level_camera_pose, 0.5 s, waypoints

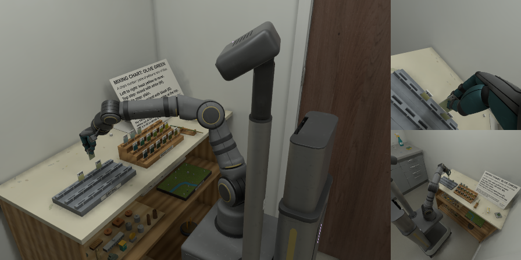R -394 582 972, -10 99 6, -85 -11 51, 0, tips 12 34 104, 18 42 106, 2 43 105. Base. Camera 1535, -1 46 89, 100 3 0
R401646493490599506415489551000t500500500i500500500m500500500 B500500500

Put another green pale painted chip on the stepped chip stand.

R424638539490599506415488551000t506533480i496476486m503488493
